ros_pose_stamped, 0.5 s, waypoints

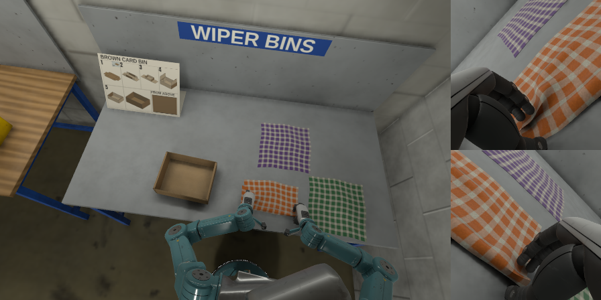R 443 -115 840, 5 0 -100, 100 1 5, 31, tips 15 25 124, 21 70 125, 4 71 125. L 446 117 841, 5 0 -100, -100 -1 -5, 34, tips 15 -24 124, 21 -71 125, 4 -73 125. Base. Camera 141 211 1978, 44 6 -90, 22 -98 5
right_pose: {position: {x: 0.4434, y: -0.1151, z: 0.8401}, orientation: {x: 0.703, y: 0.711, z: 0.016, w: 0.017}}
right_gripper: {position: 0.0305}
right_thumb: {thumb_x: 0.0151, thumb_y: 0.0250, thumb_z: 0.1242}
right_index: {index_x: 0.0213, index_y: 0.0702, index_z: 0.1252}
right_middle: {middle_x: 0.0041, middle_y: 0.0709, middle_z: 0.1250}
left_pose: {position: {x: 0.4464, y: 0.1172, z: 0.8414}, orientation: {x: -0.711, y: 0.703, z: -0.019, w: 0.016}}
left_gripper: {position: 0.0337}
left_thumb: {thumb_x: 0.0151, thumb_y: -0.0236, thumb_z: 0.1239}
left_index: {index_x: 0.0213, index_y: -0.0712, index_z: 0.1249}
left_middle: {middle_x: 0.0041, middle_y: -0.0734, middle_z: 0.1250}
base: {forward: 0.0000, left: 0.0000, turn_left: 0.000}

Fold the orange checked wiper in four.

right_pose: {position: {x: 0.4434, y: -0.1150, z: 0.8403}, orientation: {x: 0.703, y: 0.711, z: 0.016, w: 0.017}}
right_gripper: {position: 0.0244}
right_thumb: {thumb_x: 0.0150, thumb_y: 0.0308, thumb_z: 0.1237}
right_index: {index_x: 0.0213, index_y: 0.0664, index_z: 0.1252}
right_middle: {middle_x: 0.0041, middle_y: 0.0683, middle_z: 0.1251}
left_pose: {position: {x: 0.4465, y: 0.1172, z: 0.8417}, orientation: {x: -0.711, y: 0.703, z: -0.019, w: 0.016}}
left_gripper: {position: 0.0256}
left_thumb: {thumb_x: 0.0155, thumb_y: -0.0310, thumb_z: 0.1234}
left_index: {index_x: 0.0213, index_y: -0.0671, index_z: 0.1244}
left_middle: {middle_x: 0.0041, middle_y: -0.0692, middle_z: 0.1250}
base: {forward: 0.0000, left: 0.0001, turn_left: 0.000}
